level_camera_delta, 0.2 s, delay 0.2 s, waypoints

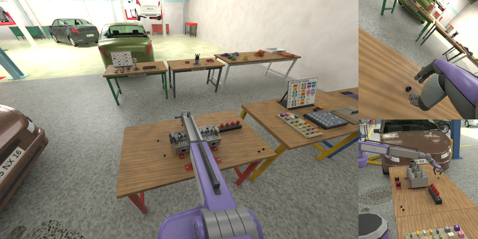R 34 847 908, 0 100 -1, -8 1 100, 35, tips 15 22 122, 24 73 123, 6 73 123, -9 31 78, -18 32 70. Base. Camera 905, 0 67 75, 100 0 0

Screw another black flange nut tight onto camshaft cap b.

R498512504500499501501t500500500i500500500m500499500r500500499l500500501 B500501500
